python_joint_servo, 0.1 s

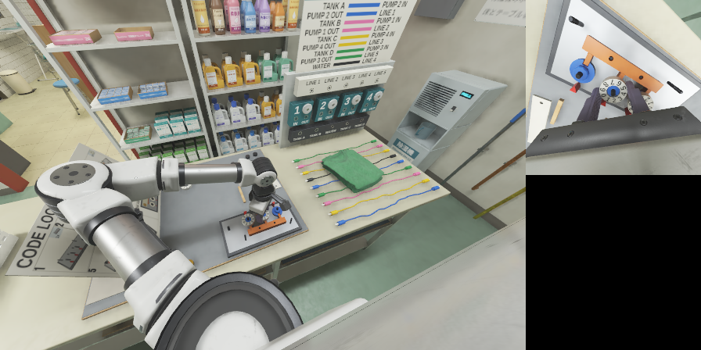R joints -39 101 102 133 90 74 43, 558 -149 59, 0 0 -100, -70 71 -1, 45. Torso joints 638. Base. Camera 244 -28 629, 64 -24 -73, -36 -93 0
arm.servo_j([-0.689, 1.767, 1.772, 2.321, 1.566, 1.288, 0.751])
arm.gripper.move(0.045)
torso.move(0.638)
base.move(0.000, 0.000, 0.000)

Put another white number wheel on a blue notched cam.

arm.servo_j([-0.688, 1.766, 1.775, 2.320, 1.568, 1.287, 0.751])
arm.gripper.move(0.059)
